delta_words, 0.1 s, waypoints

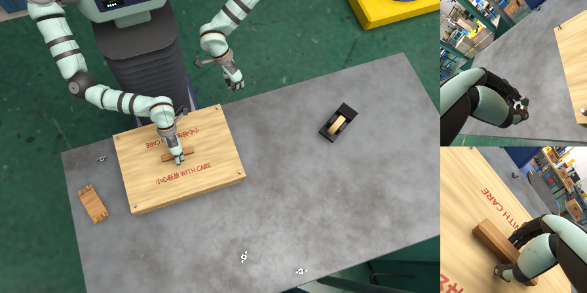R -140 1146 345, -4 100 -3, 32 -1 -95, 36, tips 13 15 104, 18 63 105, 3 63 105. L 53 1038 560, 0 100 0, -78 0 63, 10, tips 13 -28 105, 18 -51 105, 4 -50 105. Base. Camera 2091, 1 95 31, 100 -1 0

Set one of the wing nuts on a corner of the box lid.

R left 2 up 31 tipaway 0 open 1t500499500i500500500m500500500 L left 24 down 26 near 13 close 10t502482493i498512496m500505498 B500500500
